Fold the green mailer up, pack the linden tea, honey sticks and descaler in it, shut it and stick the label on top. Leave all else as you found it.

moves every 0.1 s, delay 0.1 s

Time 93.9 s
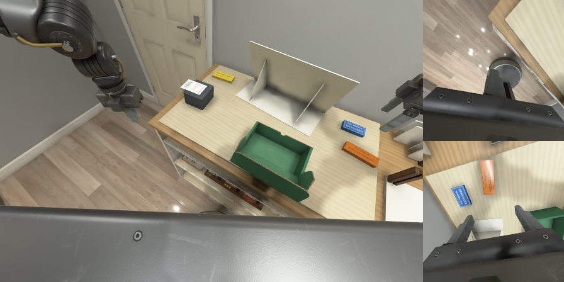C558 R640594332500600500444500417091e646518271 L429604340500600500600500497000e382511312 E502557

L502500500
R502501498 L502500501 B508500497
B521500483
R502501501 B531499476
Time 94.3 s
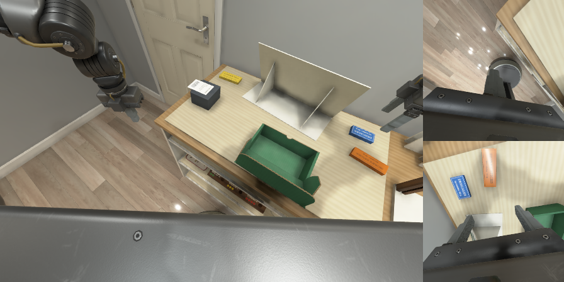C558 R640594332500600500444500417091e645518274 L429604341500600500600500497000e380511310 E502558

B530499476
B518500486
hold
hold
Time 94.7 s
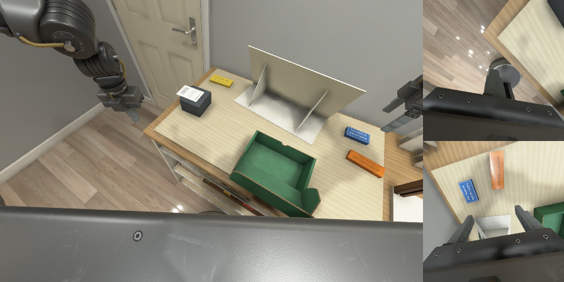C559 R640596331500600499444499417091e644518268 L429605339500600499600500497000e380511307 E502557

hold
hold
hold
hold
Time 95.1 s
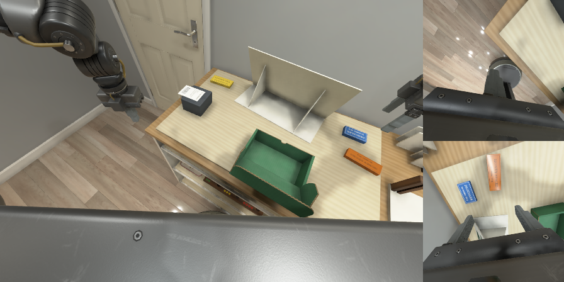C558 R640594332500600500444500417091e645518274 L429604341500600500600500497000e381511312 E502558

hold
hold
hold
hold
